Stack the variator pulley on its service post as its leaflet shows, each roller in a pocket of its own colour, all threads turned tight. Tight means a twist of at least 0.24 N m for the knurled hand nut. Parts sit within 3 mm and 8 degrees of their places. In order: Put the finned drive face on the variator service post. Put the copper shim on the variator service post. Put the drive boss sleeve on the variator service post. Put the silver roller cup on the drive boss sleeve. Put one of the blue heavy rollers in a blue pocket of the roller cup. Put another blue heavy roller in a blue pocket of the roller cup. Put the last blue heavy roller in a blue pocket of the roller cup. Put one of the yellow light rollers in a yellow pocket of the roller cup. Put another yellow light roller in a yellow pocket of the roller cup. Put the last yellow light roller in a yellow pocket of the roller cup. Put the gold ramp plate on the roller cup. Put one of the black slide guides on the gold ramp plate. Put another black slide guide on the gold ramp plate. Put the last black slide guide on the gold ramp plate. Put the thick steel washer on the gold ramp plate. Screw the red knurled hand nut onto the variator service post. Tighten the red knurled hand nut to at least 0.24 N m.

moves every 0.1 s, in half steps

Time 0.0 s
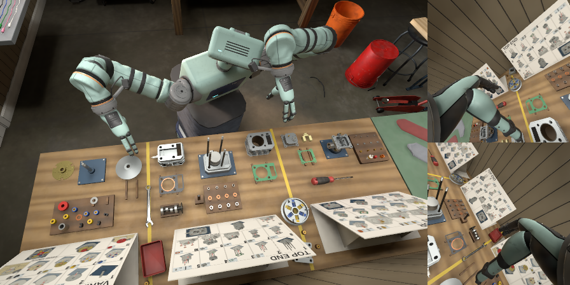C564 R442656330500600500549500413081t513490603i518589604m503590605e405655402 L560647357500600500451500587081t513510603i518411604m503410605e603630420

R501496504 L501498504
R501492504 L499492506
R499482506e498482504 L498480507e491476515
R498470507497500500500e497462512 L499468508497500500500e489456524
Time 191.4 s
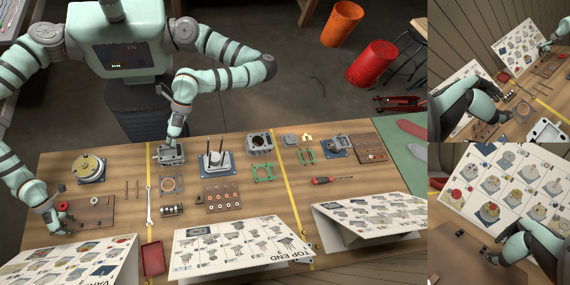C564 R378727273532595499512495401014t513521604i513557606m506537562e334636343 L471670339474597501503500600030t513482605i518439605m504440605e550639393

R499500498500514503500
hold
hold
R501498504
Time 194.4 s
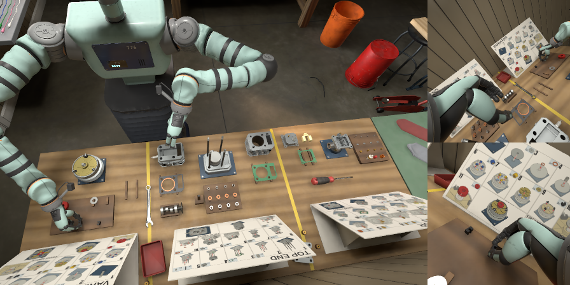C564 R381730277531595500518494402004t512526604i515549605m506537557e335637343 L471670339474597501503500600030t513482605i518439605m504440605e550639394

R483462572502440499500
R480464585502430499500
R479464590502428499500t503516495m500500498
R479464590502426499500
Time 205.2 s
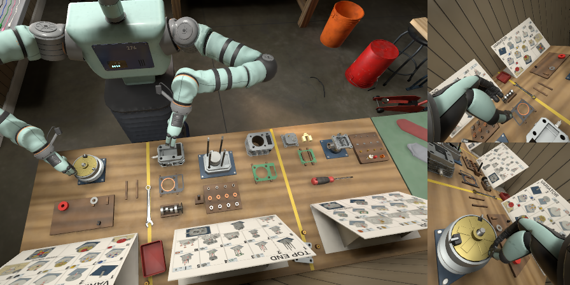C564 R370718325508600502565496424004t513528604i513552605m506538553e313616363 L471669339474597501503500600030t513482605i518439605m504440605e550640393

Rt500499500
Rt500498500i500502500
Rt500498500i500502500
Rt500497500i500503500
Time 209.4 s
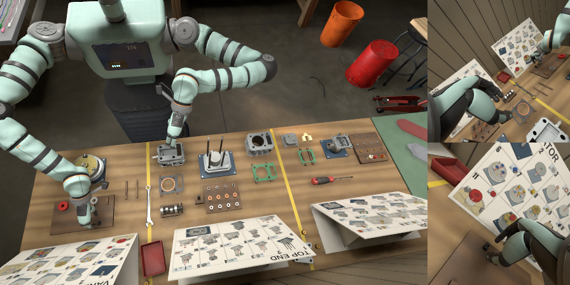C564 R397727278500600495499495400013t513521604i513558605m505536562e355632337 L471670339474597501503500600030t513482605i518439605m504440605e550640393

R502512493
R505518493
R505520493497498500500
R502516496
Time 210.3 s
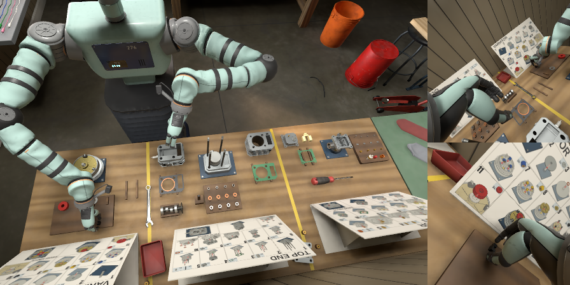C564 R398733276500600494500494400013t513521604i513558605m505536562e357638337 L471669339474597501503500600030t513482605i518439605m504440605e550640393

hold
Ri500494500
Rt500504500i500494500
Rt500504500i501494500
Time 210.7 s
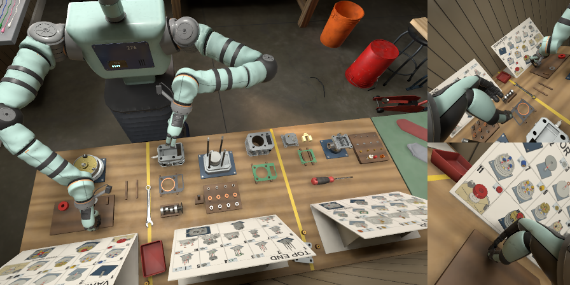C564 R398733276500600494500494400006t513526605i513552606m505536562e357638337 L471670339474597501503500600030t513482605i518439605m504440605e550640393

Rt500502499i500496499
Rt501508497i502491496m500500499
Rt501514495i502486494m500500497
R498492504t502517494i503485494
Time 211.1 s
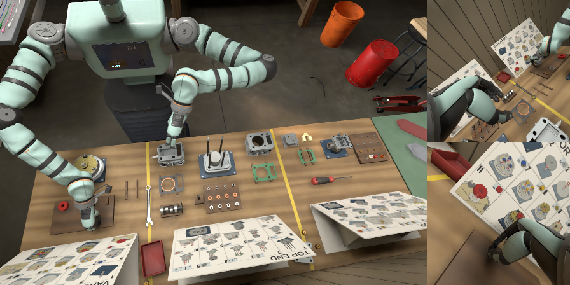C564 R398733276500600494500494400004t513526604i513549605m505536560e357638337 L471670339474597501503500600030t513482605i518439605m504440605e550640393

R499484506500498500500m500500497
R496474518500484500500m500500497
R491468540500462500500
R486468560502442499500m500500497e438462516
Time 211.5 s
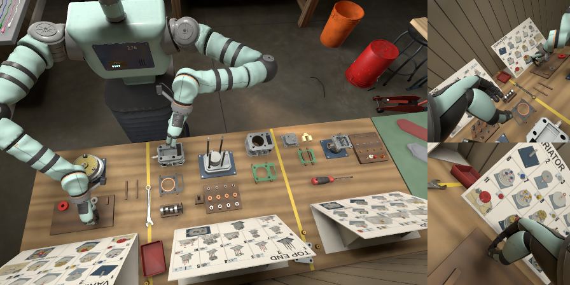C564 R397727282501600494520494402004t513527604i515550605m505537557e351633338 L471670339474596501503500600030t513482605i518439605m504440605e550640393

R483470572502430499500
R482470578502424499500
R482470578502422499500t502515495m500500498
R482472578502422499500
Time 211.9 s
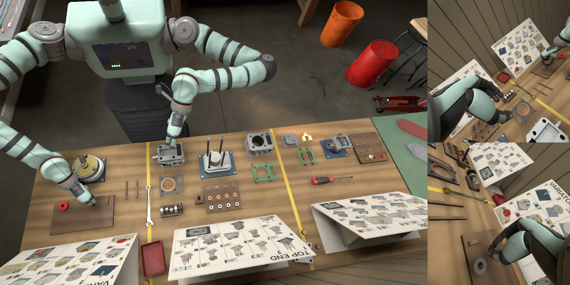C564 R394721299503600495570494429004t513527604i515550605m505537555e335626344 L471669339474597501503500600030t513482605i518439605m504440605e550640394

R482472578502422499500
R484470576502422499500t503515495m500501498
R484470576503422500500
R484472576503420500500
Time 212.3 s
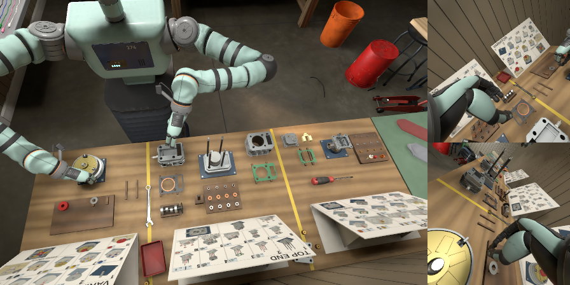C564 R390715315506600498598494480004t513527604i515550605m505538553e328619349 L471669339474597501503500600030t513482605i518439605m504440605e550640393

R483472575503420500500e495480509
R484476566503430500500e495490507
R487488554501444502500e497498502
R492496535501462502500e493512501
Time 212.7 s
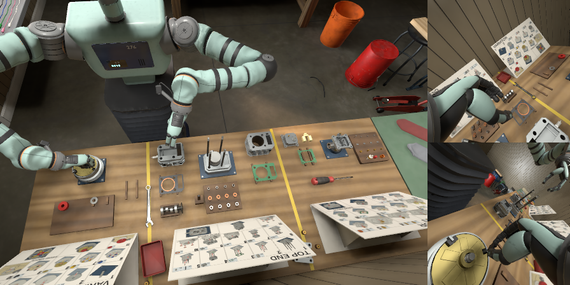C564 R387712328506600500596494527004t514527604i515550605m505538552e326615351 L471669339474597501503500600030t513482605i518439605m504440605e550640393

R495502517503482500500
R499504506
hold
hold
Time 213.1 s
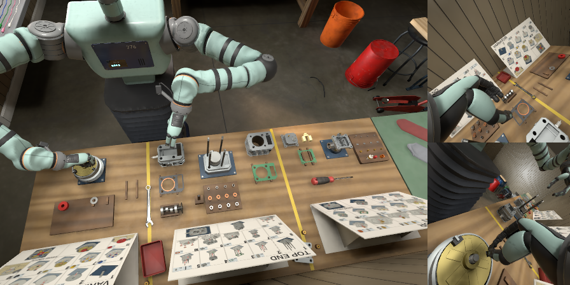C564 R387713329505600502595494531004t514527604i515550605m505538552e325618351 L471670339474597501503500600030t513482605i518439605m504440605e550640393

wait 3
R498498501
R500498500498500501500
R500498500497502500500
R501500502497502500500
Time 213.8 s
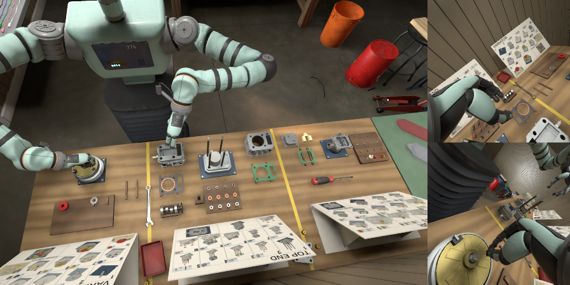C564 R387713329505600501595495531004t514527604i515550605m505538552e325618351 L471670339474597501503500600030t513482605i518439605m504440605e550640394

R500504503
R500506503
R500506500
R499504498
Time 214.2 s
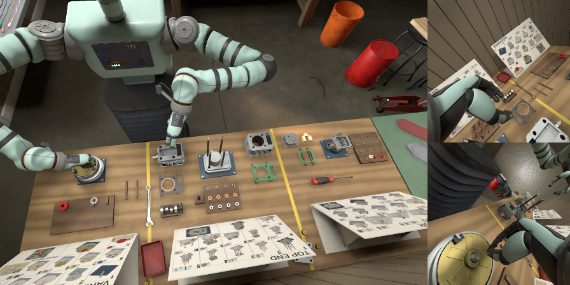C564 R387715329505600501595495531004t514527604i515550605m505538552e326619351 L471669339474597501503500600030t513482605i518439605m504440605e550640394

R499502498500496500500
R499498498500488500500
R499496498500470500500t503515495
R499498498498452501500
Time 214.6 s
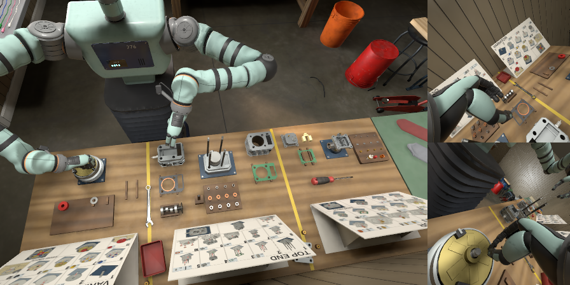C564 R387715328505600501591495542004t514527604i515550605m505538552e328620349 L471669339474597501503500600030t513482605i518439605m504440605e550640394

R499498498498442501500
R500498500500438500500
R500498500500438500500
R500498500500440500500
